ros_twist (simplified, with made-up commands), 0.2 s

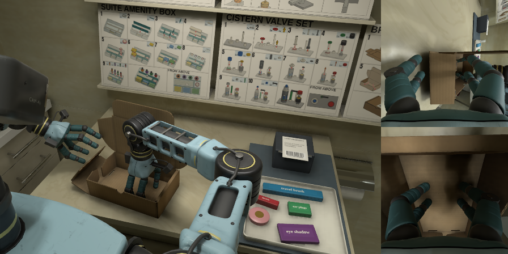R 491 -12 17, 0 0 -100, -99 16 0, 52, tips 18 -34 131, 19 34 131, -19 34 131, -19 -34 131. L 562 195 79, 25 -78 -57, -9 -61 79, 83, tips 19 50 131, 19 -49 131, -19 -49 131, -19 49 131. Base. Camera -146 -289 690, 82 18 -55, 24 -97 2

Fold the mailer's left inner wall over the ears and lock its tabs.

right_twist: {linear: {x: 0.000, y: 0.000, z: 0.000}, angular: {x: 0.00, y: 0.00, z: 0.00}}
right_gripper: {position: 0.055}
right_thumb: {thumb_x: 0.002, thumb_y: 0.000, thumb_z: 0.005}
right_index: {index_x: 0.000, index_y: 0.000, index_z: 0.000}
right_middle: {middle_x: 0.000, middle_y: 0.000, middle_z: 0.000}
right_ring: {ring_x: 0.000, ring_y: 0.000, ring_z: 0.000}
left_twist: {linear: {x: 0.001, y: 0.007, z: -0.025}, angular: {x: -0.28, y: 0.05, z: -0.04}}
left_gripper: {position: 0.083}
left_thumb: {thumb_x: 0.000, thumb_y: 0.000, thumb_z: 0.000}
left_index: {index_x: 0.000, index_y: 0.000, index_z: 0.000}
left_middle: {middle_x: 0.000, middle_y: 0.000, middle_z: 0.000}
left_ring: {ring_x: 0.000, ring_y: 0.000, ring_z: 0.000}
cmd_vel: {linear: {x: 0.000, y: 0.000}, angular: {z: 0.00}}
